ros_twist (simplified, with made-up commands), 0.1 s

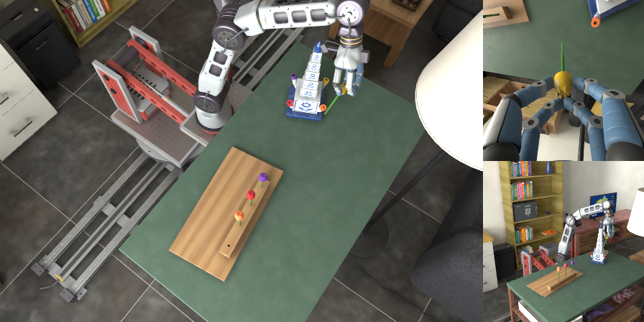R 807 80 1145, 31 -23 -92, -2 97 -25, 23, tips 18 -19 146, 18 19 146, -18 5 146, -18 -5 146. Base. Camera 973 -659 2158, -26 32 -91, 81 59 -2

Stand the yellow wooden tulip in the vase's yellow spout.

twist: {linear: {x: -0.050, y: 0.265, z: -0.005}, angular: {x: -0.07, y: 0.10, z: 0.50}}
gripper: {position: 0.008}
thumb: {thumb_x: 0.000, thumb_y: 0.000, thumb_z: 0.000}
index: {index_x: 0.000, index_y: 0.000, index_z: 0.000}
middle: {middle_x: 0.000, middle_y: 0.000, middle_z: 0.000}
ring: {ring_x: 0.000, ring_y: 0.000, ring_z: 0.000}
cmd_vel: {linear: {x: 0.000, y: 0.000}, angular: {z: 0.00}}
